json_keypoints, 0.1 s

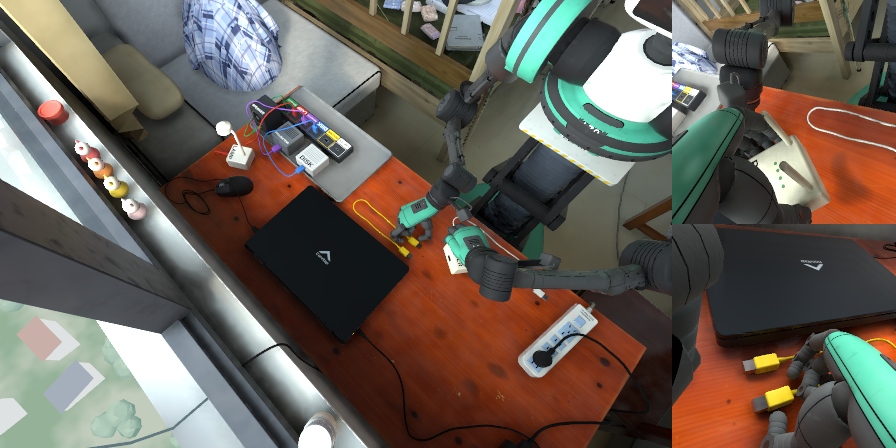R 515 -141 -1, 23 29 -93, 78 -62 0, 22, tips 17 21 106, 16 73 108, 6 43 75, -10 40 66, -22 39 60. L 497 -12 124, -10 9 -99, 61 79 1, 63, tips 15 -8 124, 21 -86 125, 4 -86 125, -12 -86 121, -28 -85 110. Base. Camera 878 -27 878, -26 -31 -91, -71 70 -3
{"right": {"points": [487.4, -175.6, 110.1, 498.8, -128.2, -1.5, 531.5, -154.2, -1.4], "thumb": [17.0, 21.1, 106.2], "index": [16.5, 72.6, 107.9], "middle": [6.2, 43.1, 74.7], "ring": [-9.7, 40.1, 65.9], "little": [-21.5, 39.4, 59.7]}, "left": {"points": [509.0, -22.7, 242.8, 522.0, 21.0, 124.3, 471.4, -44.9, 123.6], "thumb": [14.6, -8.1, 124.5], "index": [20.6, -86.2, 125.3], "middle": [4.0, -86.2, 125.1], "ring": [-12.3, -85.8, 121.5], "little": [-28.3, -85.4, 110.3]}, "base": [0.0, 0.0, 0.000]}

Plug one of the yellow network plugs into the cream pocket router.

{"right": {"points": [487.5, -175.6, 103.7, 499.0, -128.1, -7.9, 531.7, -154.3, -7.8], "thumb": [16.7, 21.5, 107.0], "index": [16.1, 72.6, 107.8], "ring": [-9.8, 40.3, 65.2], "little": [-21.4, 39.4, 59.8]}, "left": {"points": [508.8, -22.7, 243.4, 517.2, 14.8, 124.8, 475.8, -39.0, 124.3], "thumb": [19.4, -67.1, 101.5], "index": [20.3, -51.1, 118.1], "middle": [4.7, -67.7, 121.7], "ring": [-12.2, -76.8, 120.9], "little": [-27.7, -87.6, 109.2]}, "base": [0.0, -0.2, 0.000]}
